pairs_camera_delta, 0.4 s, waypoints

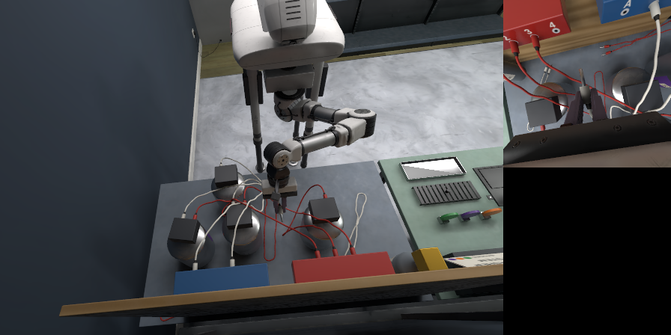R 100 146 826, 11 82 56, -99 11 3, 15. Base. Camera 1910, -9 -53 -84

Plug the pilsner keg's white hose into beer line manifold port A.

position x=-91 y=+76 z=-13 rotation rx=-0.4 ry=+0.5 rz=+0.6 grip=-14 | base forward=+0 left=+0 turn_left=+0.0
